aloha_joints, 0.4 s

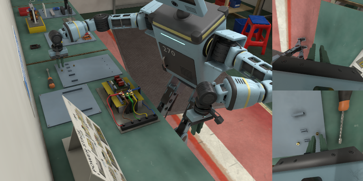R joints 96 57 -79 47 85 -81 -89, 543 -602 43, -1 0 -100, 98 -21 -1, 14. L joints 124 79 -103 120 -90 86 -65, 400 393 144, 1 0 -100, 96 -28 1, 15. Torso joints 432. Base. Camera 1088 751 911, -53 -59 -61, -76 65 3
[2.165, 1.378, -1.790, 2.100, -1.566, 1.510, -1.139, 0.14, 1.675, 0.999, -1.371, 0.820, 1.490, -1.422, -1.553, 0.13, 0.432, 0.000, 0.000, 0.000]

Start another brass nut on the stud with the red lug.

[2.165, 1.378, -1.790, 2.101, -1.566, 1.510, -1.139, 0.14, 1.641, 0.996, -1.368, 0.828, 1.485, -1.385, -1.533, 0.15, 0.432, 0.000, 0.000, 0.000]
